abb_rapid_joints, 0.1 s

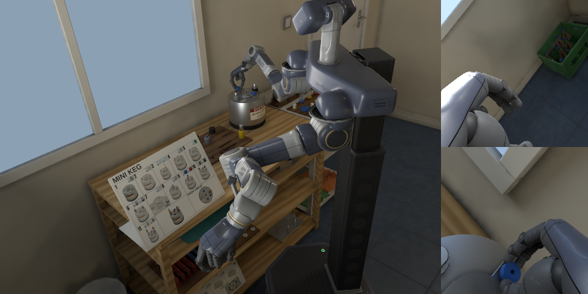R joints 87 64 -20 49 42 -81 -37, 286 -777 207, 0 0 -100, 85 -52 0, 19, tips 14 29 124, 24 62 125, 6 64 125, -10 42 56, -22 42 51. L joints 3 73 69 97 -39 -99 -64, 445 502 258, 0 0 -100, -95 -33 0, 45, tips 15 -17 124, 24 -76 126, 7 -77 125, -10 -40 66, -21 -39 60. Torso joints 601. Base. Camera 406 1125 979, 1 -85 -52, -100 4 -8
T_ROB_R: MoveAbsJ [87.2,63.9,-19.9,48.9,42.1,-81.0,-37.3], vmax, fine, tool0;
T_ROB_R: g_MoveTo 18.7;
T_ROB_R: Set_thumb [14.4,29.1,124.1];
T_ROB_R: Set_index [23.9,61.6,125.4];
T_ROB_R: Set_middle [5.8,64.0,125.1];
T_ROB_R: Set_ring [-10.3,42.5,55.6];
T_ROB_R: Set_little [-21.9,42.0,50.8];
T_ROB_L: MoveAbsJ [2.8,73.1,68.9,96.7,-38.6,-98.6,-64.4], vmax, fine, tool0;
T_ROB_L: g_MoveTo 44.6;
T_ROB_L: Set_thumb [15.0,-16.8,124.1];
T_ROB_L: Set_index [23.8,-76.2,125.5];
T_ROB_L: Set_middle [6.5,-76.6,125.4];
T_ROB_L: Set_ring [-9.9,-40.4,66.1];
T_ROB_L: Set_little [-21.0,-39.5,59.6];
Set_torso [601.3];
Set_base [0.0,0.0,0.0];

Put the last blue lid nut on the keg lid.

T_ROB_R: MoveAbsJ [85.5,57.7,-22.0,61.1,23.8,-78.4,-4.8], vmax, fine, tool0;
T_ROB_R: g_MoveTo 3.7;
T_ROB_R: Set_thumb [16.8,44.4,119.7];
T_ROB_R: Set_index [22.7,54.6,123.4];
T_ROB_R: Set_middle [6.3,56.5,122.7];
T_ROB_R: Set_ring [-10.6,42.8,55.3];
T_ROB_R: Set_little [-21.5,41.9,50.7];
T_ROB_L: MoveAbsJ [2.7,73.1,68.9,96.8,-38.6,-98.6,-64.4], vmax, fine, tool0;
T_ROB_L: g_MoveTo 44.4;
T_ROB_L: Set_thumb [15.1,-16.8,124.1];
T_ROB_L: Set_index [23.8,-75.9,125.5];
T_ROB_L: Set_ring [-10.0,-40.5,65.3];
T_ROB_L: Set_little [-20.7,-39.5,59.7];
